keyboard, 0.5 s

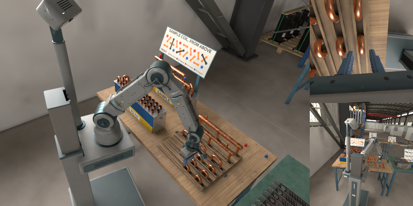R 243 1024 742, -1 100 0, -79 -1 -62, 34. Base. Camera 1097, 4 64 77, 100 -6 0

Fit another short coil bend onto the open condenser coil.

> f24 s2
